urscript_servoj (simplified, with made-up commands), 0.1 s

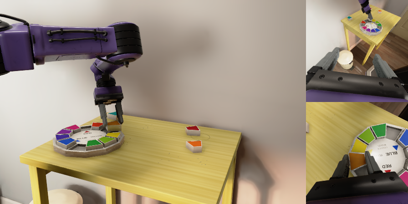R joints 101 79 60 92 41 137 131, 346 -508 66, -58 -10 -81, -16 99 0, 44. L joints 111 58 71 119 127 45 -68, 448 36 250, 4 -83 -56, -100 1 -10, 94. Torso joints 705. Camera -555 -445 382, 94 -21 -27, -22 -98 0
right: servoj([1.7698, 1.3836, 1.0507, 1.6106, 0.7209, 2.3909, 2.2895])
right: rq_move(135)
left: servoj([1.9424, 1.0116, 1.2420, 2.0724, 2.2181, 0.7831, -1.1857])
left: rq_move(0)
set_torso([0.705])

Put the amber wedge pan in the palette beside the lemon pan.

right: servoj([1.7465, 1.3763, 1.0557, 1.6040, 0.7441, 2.3562, 2.3154])
right: rq_move(148)
